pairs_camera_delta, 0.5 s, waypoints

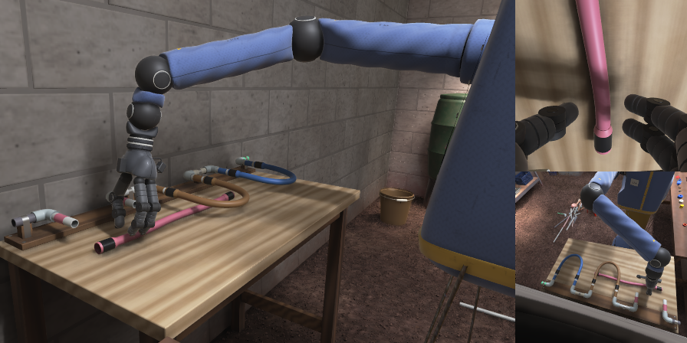R -307 124 925, -14 99 2, 79 12 -60, 51, tips 0 -37 176, 15 35 178, -15 36 178. Base. Camera 395, 4 -97 -24

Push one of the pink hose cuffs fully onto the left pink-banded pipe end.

position x=-24 y=-11 z=-41 rotation rx=-5.1 ry=-3.9 rz=+1.5 grip=+1 thumb thumb_x=+0 thumb_y=+0 thumb_z=+0 index index_x=+0 index_y=+0 index_z=+0 middle middle_x=+0 middle_y=+0 middle_z=+0
